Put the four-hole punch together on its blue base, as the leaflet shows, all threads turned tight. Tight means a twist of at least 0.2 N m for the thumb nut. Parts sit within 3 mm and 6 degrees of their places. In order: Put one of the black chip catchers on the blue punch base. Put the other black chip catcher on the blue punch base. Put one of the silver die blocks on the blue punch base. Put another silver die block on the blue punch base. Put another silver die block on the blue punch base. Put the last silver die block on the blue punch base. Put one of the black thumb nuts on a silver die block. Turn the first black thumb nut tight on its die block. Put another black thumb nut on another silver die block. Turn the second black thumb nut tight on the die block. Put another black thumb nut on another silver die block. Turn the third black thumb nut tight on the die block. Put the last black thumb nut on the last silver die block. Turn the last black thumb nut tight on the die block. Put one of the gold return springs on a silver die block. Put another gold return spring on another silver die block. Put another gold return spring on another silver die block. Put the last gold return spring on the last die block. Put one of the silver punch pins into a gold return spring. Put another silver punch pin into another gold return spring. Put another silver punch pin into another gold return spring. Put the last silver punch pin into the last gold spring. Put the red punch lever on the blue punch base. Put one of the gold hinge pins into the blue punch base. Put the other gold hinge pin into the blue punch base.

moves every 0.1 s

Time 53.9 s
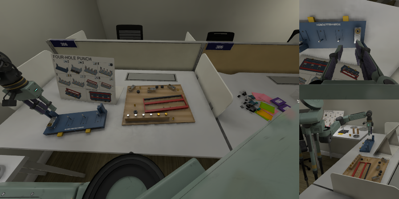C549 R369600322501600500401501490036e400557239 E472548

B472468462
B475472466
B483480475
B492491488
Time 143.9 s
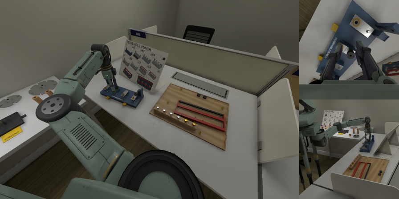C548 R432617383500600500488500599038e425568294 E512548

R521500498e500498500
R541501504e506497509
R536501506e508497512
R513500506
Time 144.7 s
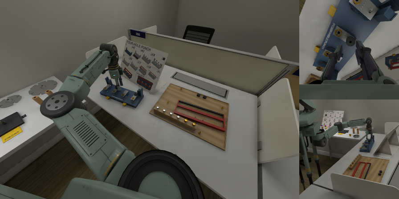C548 R442617385500600500488500599038e427567297 E512548

R463500495
R467500492
R490500493
R521500499e501498502
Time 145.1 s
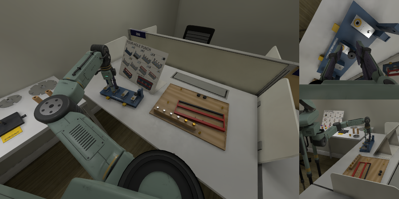C548 R433617383500600501488500599039e425568293 E512548

R541500505e507495510
R536500506e508498512
R510500505e505499508
R479500501e499500499
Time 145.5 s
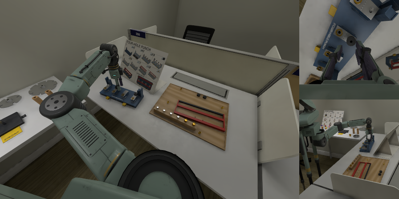C548 R442617385500600500488500599038e427567296 E512548

R462500497e495500493
R468500493
R490500493
R521500498
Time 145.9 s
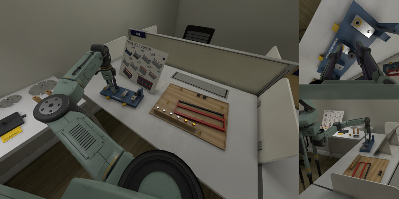C548 R433617383500600500488500599039e425567293 E512548

R541500504
R536500506
R510500506
R480500502e500497499
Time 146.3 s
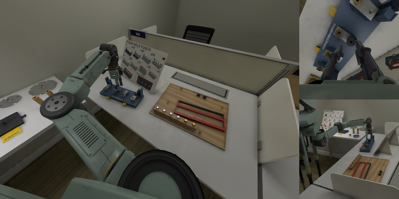C548 R442617385500600500488500599038e427568296 E512548

R463500497e496496494
R468499493e493499489
R490499492
R522500498
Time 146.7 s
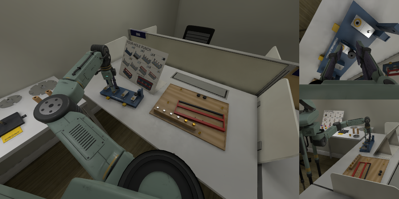C548 R433617383500600501488499599039e425567293 E512548

R541501504
R536501506
R510500506
R480500502e500498499
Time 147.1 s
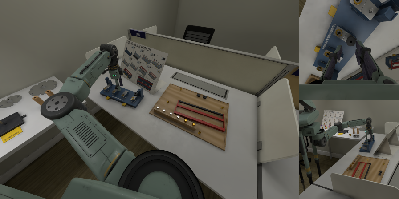C548 R442617385500600500488500599038e427568296 E512548

R463500497e496496494
R469500493
R489499492
R521500498
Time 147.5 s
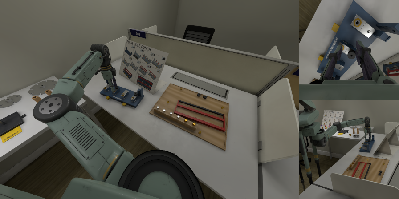C548 R433617383500600500488500599039e425567293 E512548

R541500504
R536500506
R510499506
R479499501e500498501
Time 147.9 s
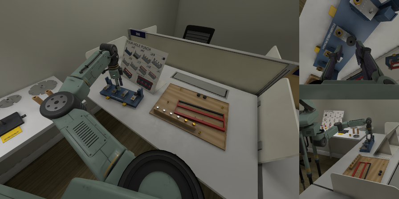C548 R442617385500600500488500599038e427567296 E512548

R463500497e495499492
R469500493e493500489
R490500493e495500493
R521500498e500499500
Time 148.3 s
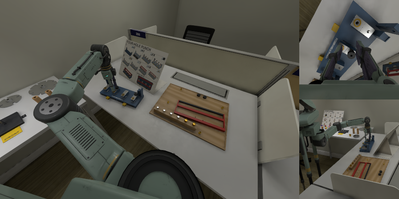C548 R433617383500600501488500599039e425567293 E512548

R541500504e506498509
R535500506
R510500505
R479500501
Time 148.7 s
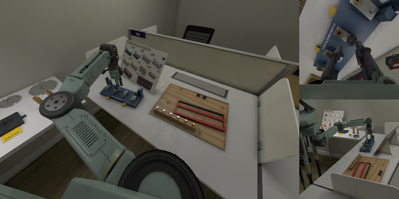C548 R442617385500600500488500599038e427567296 E512548

R463500497
R469500493
R490500493
R521500498e500497499
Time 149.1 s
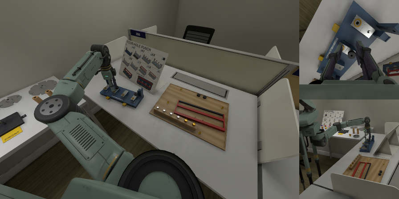C548 R433617383500600501488499599039e425568293 E512548

R541500505e507495510
R536500506e508498512
R512500506
R480500501
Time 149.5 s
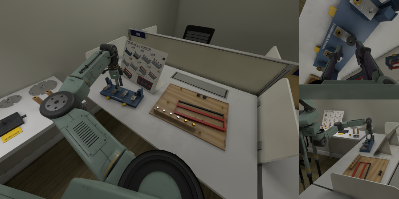C548 R442617385500600500488500599038e427567296 E512548

R463500496
R468500493
R490500493
R521500499e501496501
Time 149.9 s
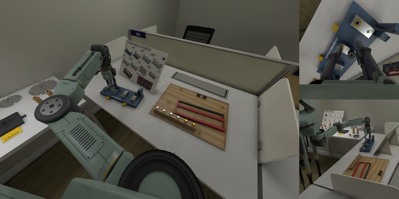C548 R433617383500600501487499599039e425568293 E512548

R541500504
R536500506
R516500506
R501500504
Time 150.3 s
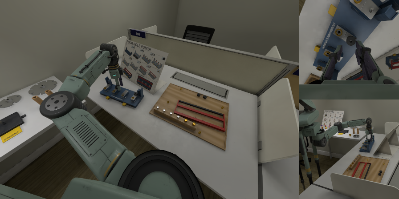C548 R443617385500600500488500599038e427567296 E512548

hold
hold
hold
R490500499
R482500498500499500494
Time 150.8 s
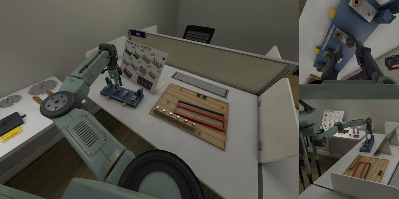C548 R440617385500600500488500599038e427567296 E512548

R484500499500495500500
R494501502500490500500
R500501503500486500500
R500500502500483500500e501496500
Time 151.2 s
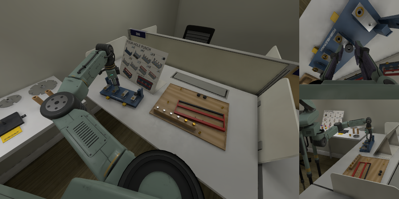C548 R438617385500600500473500596032e427568296 E512548

R499500500500482500500
R499500500500482500500
R500500500500483500500
R500500500500484500500
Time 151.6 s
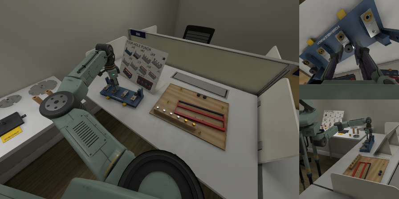C548 R437617385500600500450500586032e427567296 E512548

R501500499500490500500
hold
R500500500
R500500500500500500482
R500500500
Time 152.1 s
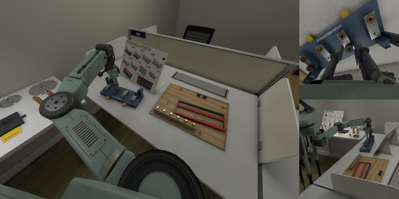C548 R438617385500600500444500583032e427567296 E512548

hold
hold
hold
hold
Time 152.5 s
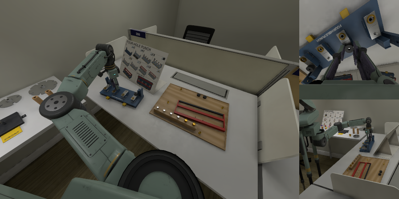C548 R438617385500600500444500583023e427567296 E512548

R500500500500501500500
R500500500500506500500
R500500500500512500500
R500500501500516500500
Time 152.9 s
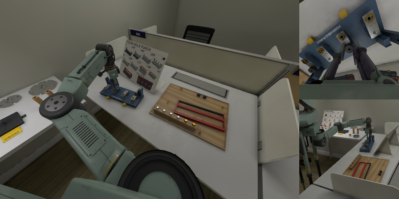C548 R437617385500600500451500587022e427567296 E512548

R500500501500516500500e501497501
R500500501500517500500
R500500501500517500500
R501500501500517500500
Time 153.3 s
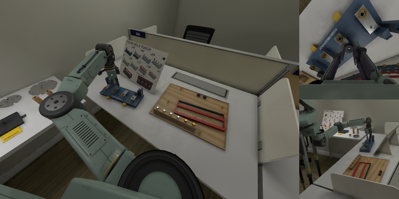C548 R437617385500600500471500596022e427567296 E512548

R501500501500516500500
R501500501500512500500
hold
hold
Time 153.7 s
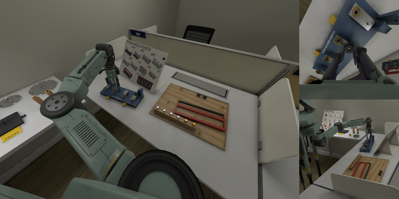C548 R437617385500600500485500599022e427567296 E512548

R501500501500501500510
R501500501500501500508
hold
hold
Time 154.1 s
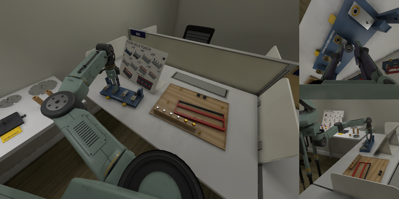C548 R438617385500600499486501599030e427567297 E512548

hold
hold
R502486499
R506472498500500500503e502484498
R521464494e502480497
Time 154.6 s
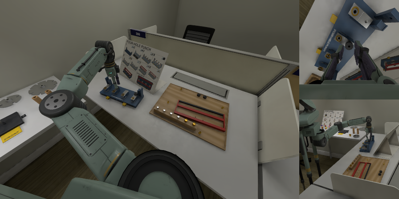C548 R439611385500600500486500599031e428564296 E512548

R538470488e501483496
R550481485e501489498
R554491484500500500500e501494499
R557498484e502498502
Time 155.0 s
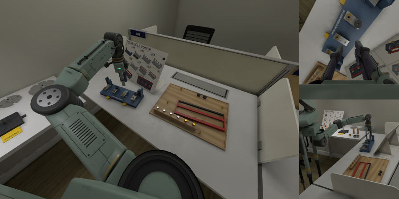C548 R457603379500600500486500599033e428559296 E512548

R557501483e504498505
R558503483e507499509
R557503484e510500513
R560502486e513499516
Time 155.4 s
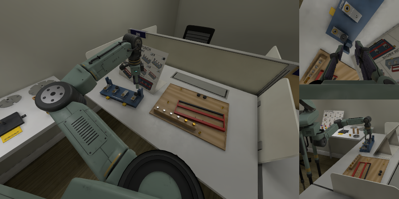C548 R480603372499600501486499599033e430559299 E512548

R559502487e517497519
R560502489e521496522
R558503492e524497524
R560502494e528497526
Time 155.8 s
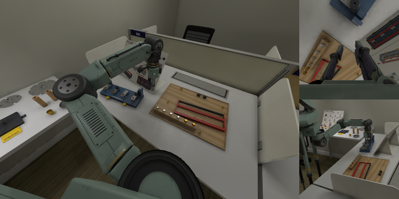C548 R504604368500600500486500599033e439557307 E512548

R559503497e532498527
R560502499500501499500e536497527
R560502501e540498527
R559502503e543499526
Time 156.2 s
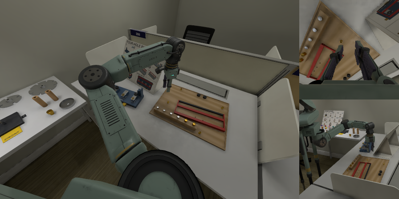C548 R529605367500600500487500599033e454556318 E512548

R558503505e546499524
R559502508e549499522
R559502509e551500519
R558502510e552501516
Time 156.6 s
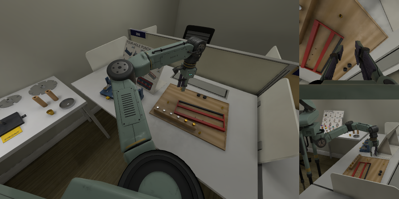C548 R553606369500600499487500599033e474556327 E512548

R559503510e554503513
R557506510e557505511
R557511510e556508507
R549518509e549511504
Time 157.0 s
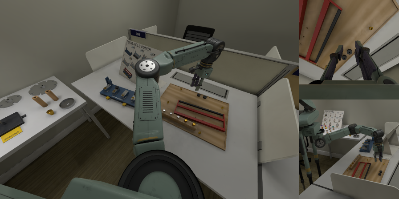C548 R577609373500600499487501599033e498558331 E512548

R539523507e539513502
R523524505e521512501
R510521503
R501513501
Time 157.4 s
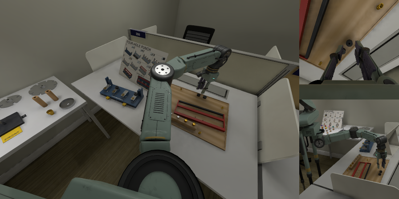C548 R588618374500600500487500599033e509562332 E512548

hold
hold
R500500501
hold
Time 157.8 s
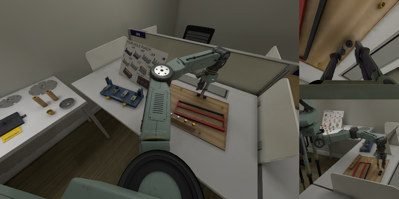C548 R588619375500600500487500599033e508563332 E512548

hold
hold
R500508500
R500515500
R500520500
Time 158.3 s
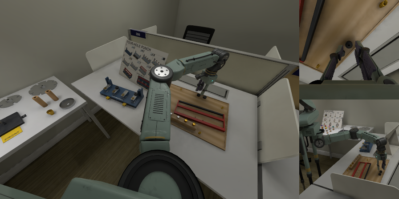C548 R588622375500600500487500599033e508565332 E512548

R500518500
R499514500
R499508500
R500503500
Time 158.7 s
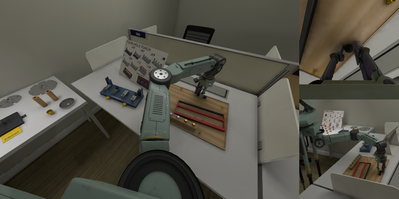C548 R588628375500600500487500599033e508568333 E512548

hold
R501501500500500501481
hold
R500500500
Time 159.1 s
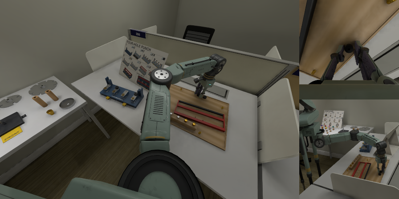C548 R588628375499600500487500599028e509568333 E512548

hold
hold
hold
hold
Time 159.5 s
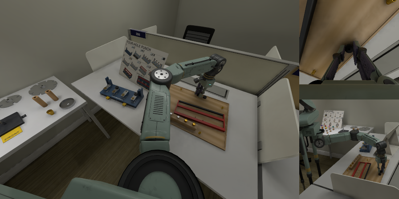C548 R588628375499600500487500599022e508568333 E512548

hold
R499486500500500500490
R496472500e497484498
R484462500e486479498
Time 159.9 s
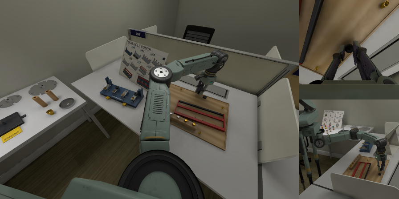C548 R587621375499600500487499599022e508565332 E512548

R470460500e474478498
R457468500499501500500e461482497
R450477500e454487495
R446486500499501500500e452492494
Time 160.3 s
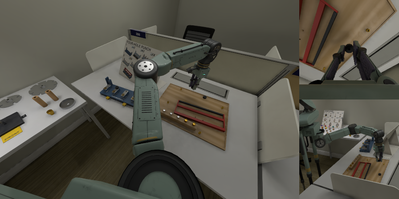C548 R569609375500600501488499599022e493558331 E512548

R443491501e452495492
R442495500499501500500e451497489
R442497500e453499487
R443497500499501501500e457499485
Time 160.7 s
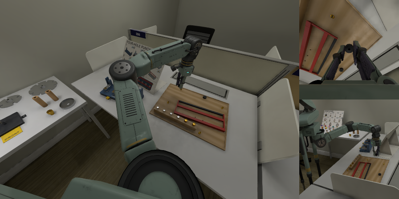C548 R546607375500600500489500599022e473556327 E512548

R442498500499501501500e458500483
R443497500e460500481
R443497500500501500500e460502479
R443497500e463502478
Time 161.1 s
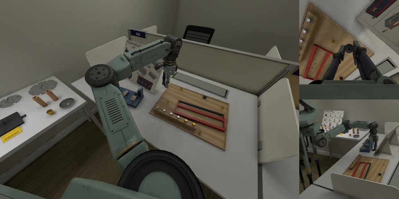C548 R522605375500600500490500600022e455556319 E512548

R443497501500501501500e467500478
R444497501e470500477
R443497500e471501476
R442497500e473502476
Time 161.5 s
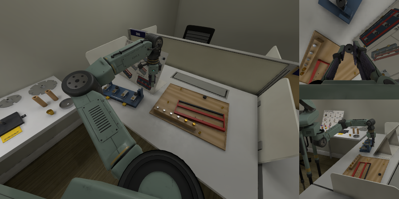C548 R499604376500600500491500600022e442557310 E512548

R442497500500501500500e475501476
R443497500e478502478
R442498500500501501500e480502478
R443501500e482503479
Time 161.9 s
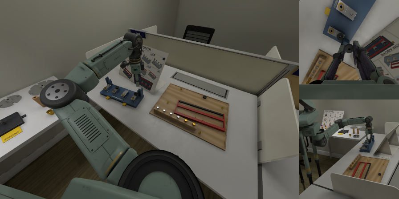C548 R475603376500600500492500600022e432558300 E512548

R445506500500501501500e484505481
R452514500e487508486
R462521500e489512488
R477522501e493511493
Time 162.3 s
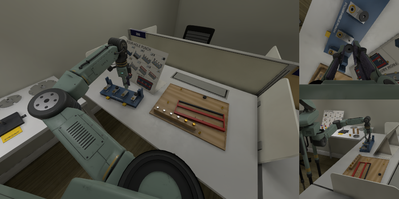C548 R457609377499600500493500600022e426561293 E512548

R489519500
R498510500
R500504500
hold
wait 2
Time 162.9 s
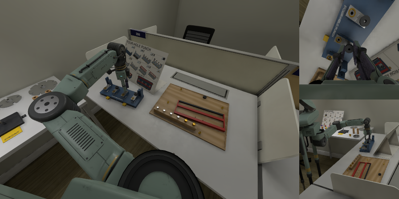C548 R455613377499600500493500600022e425564292 E512548

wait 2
R500503500
R501506499
R501508499
R500506500
